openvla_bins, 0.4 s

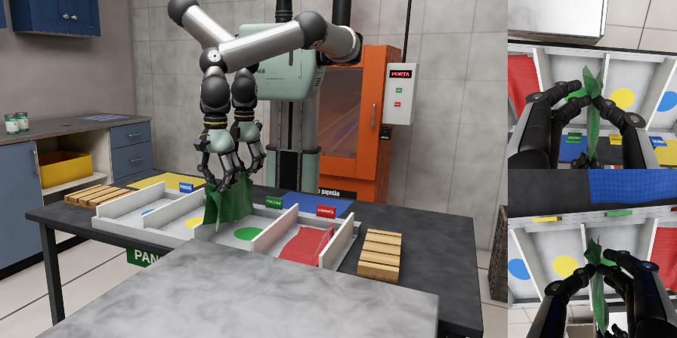R -29 -1 1195, -1 97 25, 90 12 -43, 0, tips 0 -4 144, 23 25 147, 0 14 145, -23 25 146. L -97 37 1031, -1 97 25, -89 -12 43, 0, tips 0 9 144, 23 -25 147, 0 -8 145, -23 -25 146. Base. Camera 460, 1 -97 -25

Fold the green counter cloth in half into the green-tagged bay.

119 144 137 128 128 128 0 128 128 128 128 128 128 128 128 128 128 128 128 121 147 136 128 128 128 0 128 128 128 128 128 128 128 128 128 128 128 128 128 128 128
